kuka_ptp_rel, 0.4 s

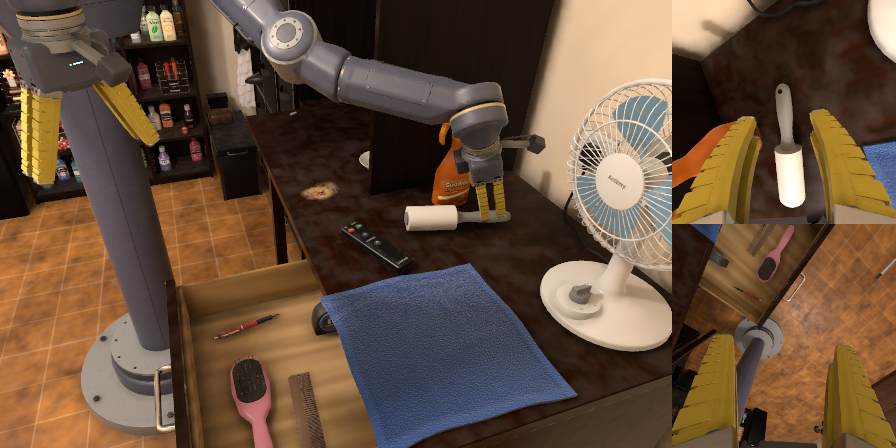R joints 90 37 -90 111 125 -109 102, 538 -155 449, 0 0 -100, 13 -99 0, 110. L joints 61 -2 52 34 84 89 2, 752 478 224, -2 45 -89, 74 -60 -31, 67. Camera 1148 -298 740, -60 55 -58, 67 74 0

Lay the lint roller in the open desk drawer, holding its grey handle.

L: PTP_REL {A1 -0.36, A2 0.37, A3 0.20, A4 -0.51, A5 0.78, A6 -1.53, A7 0.25}
L: GRIP(65.9)
